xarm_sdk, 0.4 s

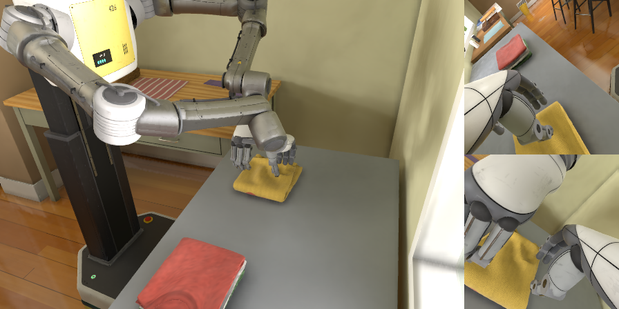R 680 13 103, 0 14 -99, -1 99 14, 40, tips 14 23 134, 25 79 135, 7 79 136, -12 79 131. L 567 12 104, 0 15 -99, 0 99 15, 40, tips 14 -23 134, 25 -79 136, 6 -79 136, -11 -79 131. Base. Camera 964 -834 700, -39 76 -53, 90 43 -5
right.set_servo_cartesian([680.1, 13.3, 103.5, 171.7, 0.3, -179.7])
right.set_gripper_position(325)
right.move_thumb(14.1, 23.0, 133.9)
right.move_index(25.1, 78.9, 135.4)
right.move_middle(6.8, 78.8, 135.7)
right.move_ring(-11.5, 79.2, 131.1)
left.set_servo_cartesian([566.6, 11.8, 103.9, 171.6, -0.1, -179.9])
left.set_gripper_position(325)
left.move_thumb(14.0, -23.1, 134.2)
left.move_index(25.1, -78.8, 135.6)
left.move_middle(6.5, -78.9, 135.7)
left.move_ring(-11.4, -79.2, 131.2)
base.move(0.0, 0.0, 0.0)

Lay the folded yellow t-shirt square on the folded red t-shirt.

right.set_servo_cartesian([680.5, -18.2, 80.9, 169.3, 0.0, -179.7])
right.set_gripper_position(327)
right.move_thumb(14.5, 23.5, 133.9)
right.move_index(25.1, 79.0, 135.4)
right.move_middle(6.8, 78.8, 135.6)
right.move_ring(-11.5, 79.3, 131.0)
left.set_servo_cartesian([567.9, -20.1, 80.7, 169.3, 0.1, -179.9])
left.set_gripper_position(327)
left.move_thumb(14.2, -22.8, 134.2)
left.move_index(25.0, -78.9, 135.6)
left.move_middle(6.4, -78.9, 135.6)
left.move_ring(-11.4, -79.3, 131.2)
